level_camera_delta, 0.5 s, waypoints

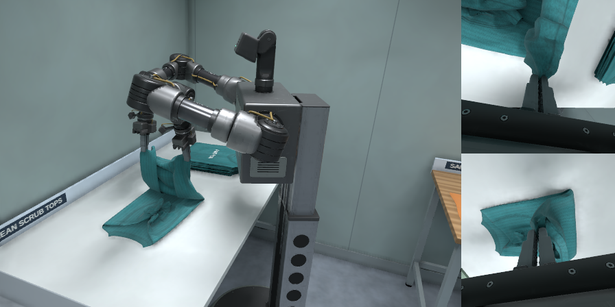R -354 559 1361, -6 99 -14, 36 15 92, 5. L -159 558 1280, 9 97 21, 35 -23 91, 3. Base. Camera 1598, 1 39 92, 100 -3 0

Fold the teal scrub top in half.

R479547450509501497502 L479548449504501499502 B500500500
